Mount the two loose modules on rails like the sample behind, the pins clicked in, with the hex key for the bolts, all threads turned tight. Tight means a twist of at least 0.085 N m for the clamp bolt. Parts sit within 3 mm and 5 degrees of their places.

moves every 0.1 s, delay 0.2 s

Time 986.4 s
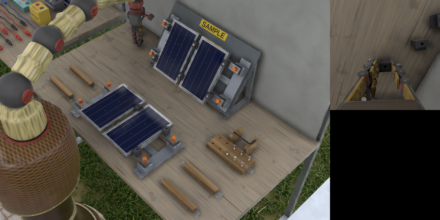C548 R463857708503600505539495592030e414749616

R491467463499505501500
R489481452499506501500
R487490444498507501500
R484497437498508501500
R483498436498508501500
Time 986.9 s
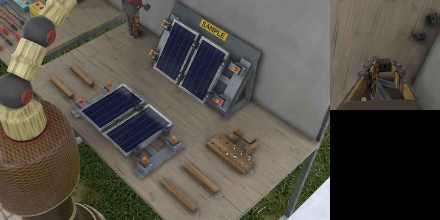C548 R460835694503600505545494589030e411722606

R484497436498509501500
R484498436498509501500
R484498436498508501500
R484498436498508501500
R484498437498508501500
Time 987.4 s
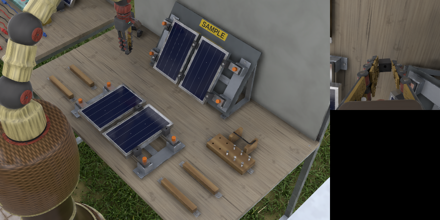C548 R451834660503600503558496581030e405700587

R484498436498508501500
R484498437498508501500
R485498439498508501500
R488503451498506501500
R493512468499504501500
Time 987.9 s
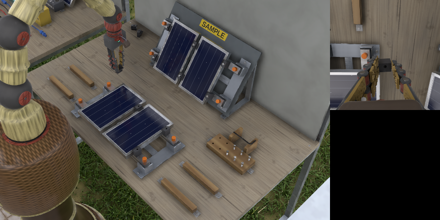C548 R443834626502600501570498571030e400687569

R497513485499502501500
R499507495
hold
hold
hold
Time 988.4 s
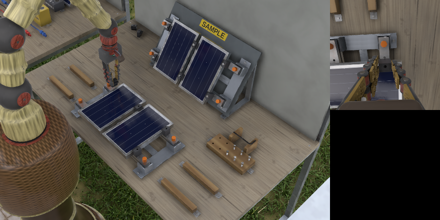C548 R439839611500600499575500567030e400685564

hold
R500499498501500498500
R499500498502500497500
R498501498503499497500
R498502498
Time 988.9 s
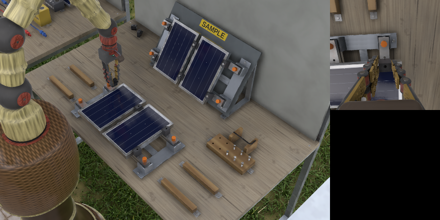C548 R439839611501600500575499567030e399685563

R499505498501500499500
R500509499
R500511499
R500511498
R501508497
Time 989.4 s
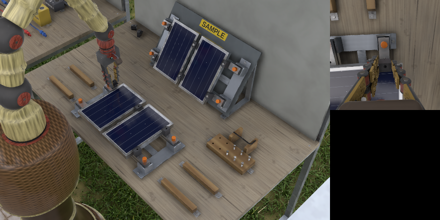C548 R438842611504600503574495567030e399686564

R501505497
hold
hold
hold
hold
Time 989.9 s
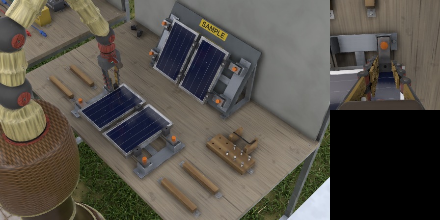C548 R439846611504600503574495567030e401688566

R500499498500500500514
hold
hold
hold
hold
hold
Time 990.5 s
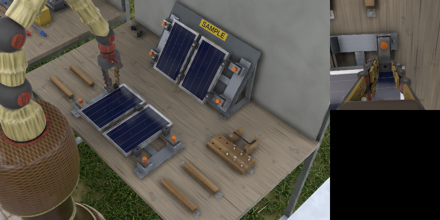C548 R439847611504600503574495567030e401688566

hold
hold
R499492499
R500480499
R500471499
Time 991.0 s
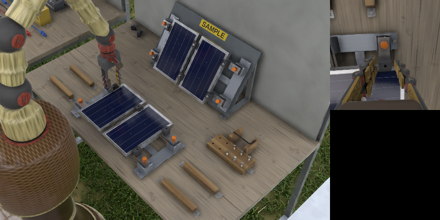C548 R439846610504600503574495567043e401688566

R500470499
R500478499
R500489499
hold
hold
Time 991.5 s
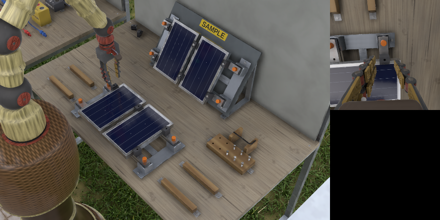C548 R439835610505600503574494567044e396682560

hold
B500503500
B500510500
B501520500
B502530500
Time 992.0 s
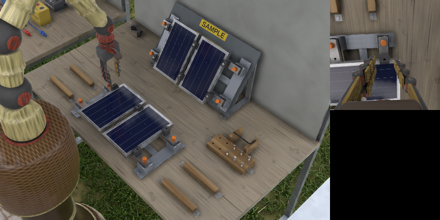C548 R439834611504600503574495567044e395682560

B502539500
B502547500
B502553500
B502557500
B502559501
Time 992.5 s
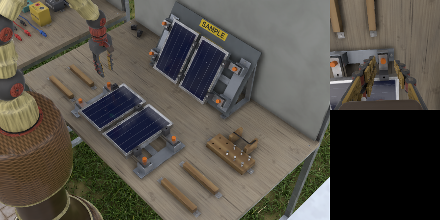C548 R428834624504600503574495567044e384682574

B503560501
B503558500
B502554500
B502549500
B502542500
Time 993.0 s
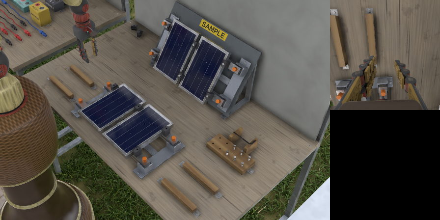C548 R407834649504600503574495567044e365682598

B502533500
B501524500
B500513500
hold
hold
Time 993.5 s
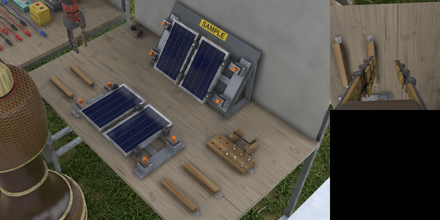C548 R394834665505600503574495567044e352682614

hold
hold
hold
R507500511
R518501522500500501500
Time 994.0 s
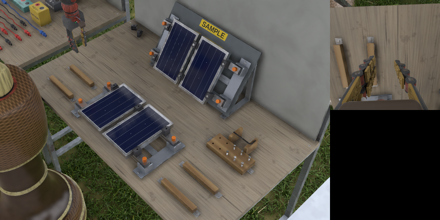C548 R394834666504600503574495567044e351682615

R529504535
R535505545499500501500
R537505550499500501500
R537505550500500501500
R536504548500500501500
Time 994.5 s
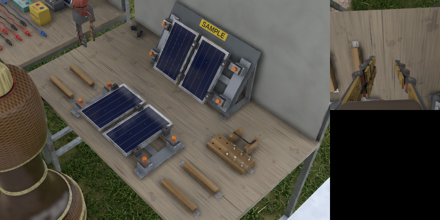C548 R405836681503600501574497567044e359689625

R534503546
R528503537501500500500
R519502525501500500500
R509499511
hold
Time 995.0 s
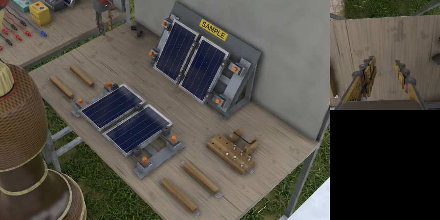C548 R424839707500600499574501567044e371706642

hold
hold
hold
hold
hold
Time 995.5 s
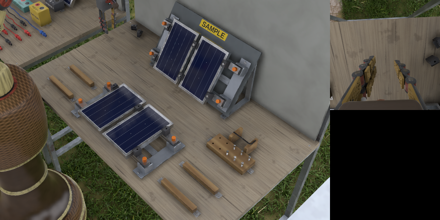C548 R426839710500600500574500567044e372708643

R508500508501507500500
R516502519502515500500
R525505531504522501500
R532507540505528500500
R535507544506532499500
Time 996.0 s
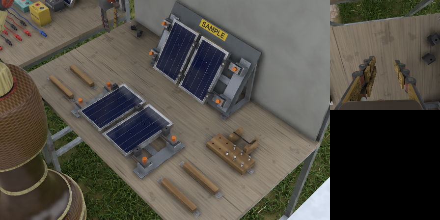C548 R428840713500600501579499562044e374712645

R535507544506533498500
R535507543506532497500
R532508539506529496500
R521512526504520497500
R510515512503510498500
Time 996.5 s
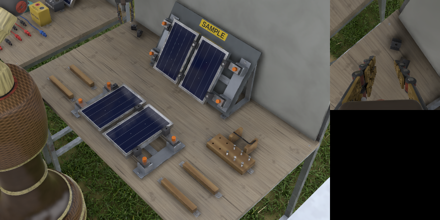C548 R448845738504599509600495505044e383734656

R504509503502504498500
hold
R499497498
hold
hold
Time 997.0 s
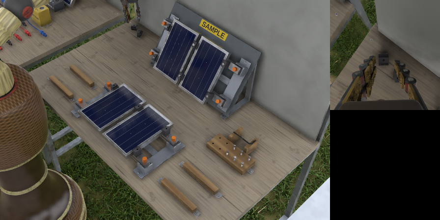C548 R454851746510599512599492485044e385746660

hold
R499505499500501500500
R499512499500503501500
R499519500
R500520501
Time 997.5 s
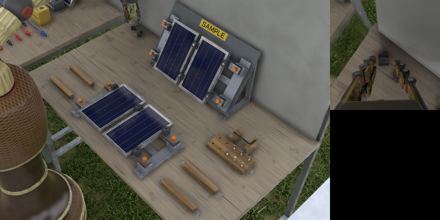C548 R454852746510599512598492485044e385747660

R500516500501501500500
R500509499
R500502498
hold
hold
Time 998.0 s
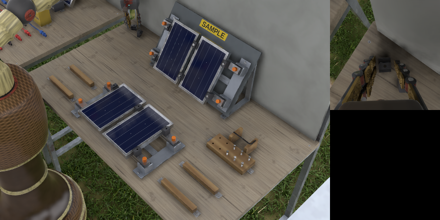C548 R454861748509599511598493482044e386755662

R499498498500500500460
R499498498500500500460
R499498498500500500460
hold
R499498498500500500460
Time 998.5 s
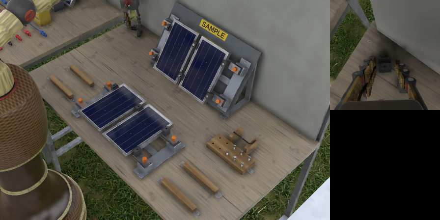C548 R454862747509599511598493482042e386756662

hold
hold
hold
hold
hold
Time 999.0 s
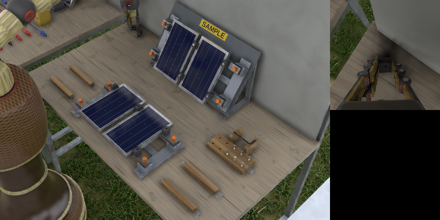C548 R454862748509599511598493482030e386756662

R500483498
R500467498
R500448497
R498441493500499500500
R498446480500497500500
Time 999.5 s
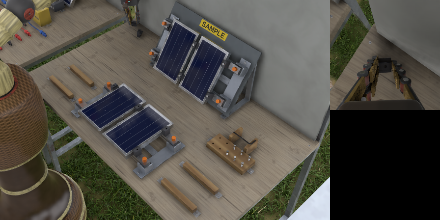C548 R455854748509599511598493482030e386752661

R497459465500496501500
R496475450500494501500
R496487439499492501500
R494497433499492502500
R495499433500491502500
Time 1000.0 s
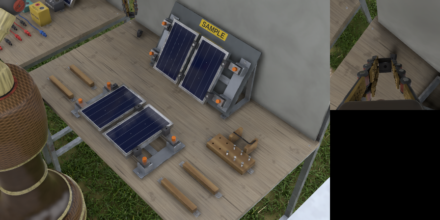C548 R453832731508599513599493490030e383725651

R495499434499491501500
R495499433499491501500
R494498433499492501500
R495498433499492501500
R495499433499491501500
